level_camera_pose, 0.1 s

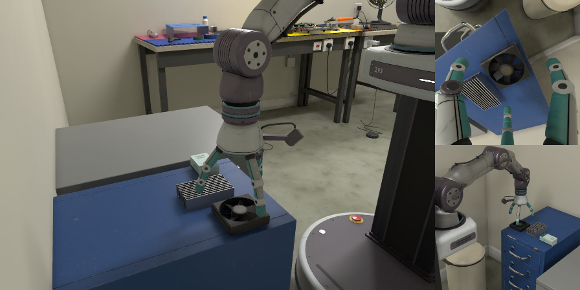R 33 299 481, 0 100 0, -57 0 -82, 119, tips 0 -69 123, 59 34 123, -59 34 123. Camera 983, -1 41 91, 100 2 0
R508575370500600500443500418119t500500500i500500500m500500500

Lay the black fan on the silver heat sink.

R509579371500600500442500418119
